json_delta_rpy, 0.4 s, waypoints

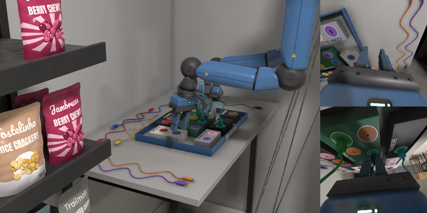R 442 -43 871, 5 59 -81, -100 8 -1, 16. L 442 252 922, 20 2 -98, 47 88 11, 33. Base. Camera -52 1526 1468, 38 -86 -33, -92 -40 -1

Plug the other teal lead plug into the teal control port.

{"right": {"position": {"x": -0.5, "y": -0.4, "z": -6.9}, "rotation": {"roll": -0.8, "pitch": 0.3, "yaw": -0.1}, "grip": 0.00}, "left": {"position": {"x": 1.6, "y": -0.2, "z": -0.4}, "rotation": {"roll": 0.0, "pitch": 0.1, "yaw": 0.0}}, "base": {"forward": 0.1, "left": 0.0, "turn_left": 0.0}}
